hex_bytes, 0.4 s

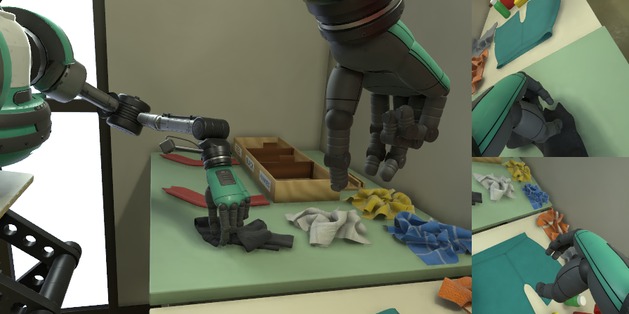R 122 98 339, -1 100 0, 78 0 63, 49, tips 15 15 125, 23 79 126, 6 79 126, -10 40 66, -22 39 59. L -20 356 705, -3 100 5, -45 -6 89, 16, tips 15 -25 124, 15 -68 125, 6 -43 74, -10 -40 66, -21 -39 60. Base. Camera 377, 1 26 97, 100 -4 0

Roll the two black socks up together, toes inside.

8008008008008008007C580080080080080080080080080080080080080080080080280080F800800800D06800800800800800800800800800800800800800800800800800800
